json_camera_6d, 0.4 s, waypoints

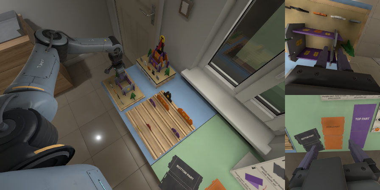R 415 448 427, 0 45 89, 68 66 -33, 94. L -165 -142 913, -1 45 89, -55 -74 37, 29. Base. Head 47 63. Camera 838, 0 -46 -89
{"right": {"position": [0.415, 0.448, 0.427], "rotation": [0.736, -0.603, 0.307, 0.677, 0.657, -0.333], "gripper": 0.094}, "left": {"position": [-0.165, -0.142, 0.913], "rotation": [-0.832, 0.490, -0.260, -0.554, -0.744, 0.373], "gripper": 0.029}, "base": [0.000, 0.000, 0.000], "head": [0.828, 1.098]}

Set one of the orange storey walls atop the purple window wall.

{"right": {"position": [0.416, 0.448, 0.427], "rotation": [0.736, -0.603, 0.307, 0.677, 0.657, -0.333], "gripper": 0.094}, "left": {"position": [-0.165, -0.155, 0.888], "rotation": [-0.833, 0.488, -0.259, -0.553, -0.744, 0.375], "gripper": 0.029}, "base": [0.000, 0.000, 0.000], "head": [0.827, 1.098]}
